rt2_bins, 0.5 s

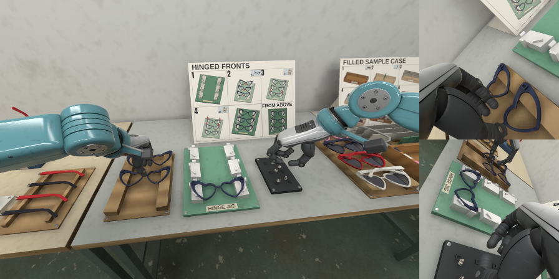R 494 -280 76, 0 0 -100, 49 87 0, 4, tips 18 33 106, 18 61 108, 6 44 75. L 586 97 51, 0 0 -100, -98 19 0, 23, tips 15 -28 125, 21 -65 125, 4 -66 125. Base. Camera 228 -17 393, 79 -16 -60, -20 -98 0

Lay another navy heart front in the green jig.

0 128 128 128 128 128 128 243 128 128 128 128 128 128 128 128 128 130 133 123 128 128 128 195 128 128 128 128 128 128 128 128 128 128 128 128
